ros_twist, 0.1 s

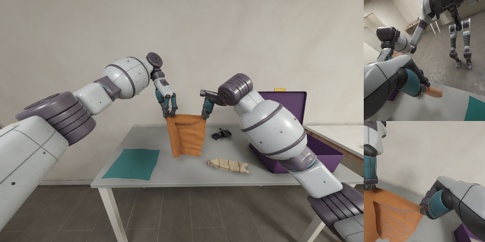R 863 -118 1145, 34 20 -92, 94 -6 33, 0, tips 21 47 153, 29 61 154, 6 59 154. L 845 76 1159, 1 -2 -100, 71 71 -1, 0, tips 15 -53 152, 33 -59 154, 4 -66 156. Base. Head 0 24. Camera 239 0 1389, 91 0 -41, 0 -100 0

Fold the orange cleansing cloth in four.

right_twist: {linear: {x: -0.001, y: 0.001, z: 0.003}, angular: {x: -0.03, y: -0.03, z: -0.02}}
right_gripper: {position: 0.000}
right_thumb: {thumb_x: 0.000, thumb_y: 0.000, thumb_z: 0.000}
right_index: {index_x: 0.000, index_y: 0.000, index_z: 0.000}
right_middle: {middle_x: 0.000, middle_y: 0.000, middle_z: 0.000}
left_twist: {linear: {x: 0.000, y: 0.000, z: 0.000}, angular: {x: 0.00, y: 0.00, z: 0.00}}
left_gripper: {position: 0.001}
left_thumb: {thumb_x: 0.000, thumb_y: 0.000, thumb_z: 0.000}
left_index: {index_x: 0.000, index_y: 0.000, index_z: 0.000}
left_middle: {middle_x: 0.000, middle_y: 0.000, middle_z: 0.000}
cmd_vel: {linear: {x: 0.000, y: 0.000}, angular: {z: 0.00}}
head: {pan: 0.00, tilt: 0.00}
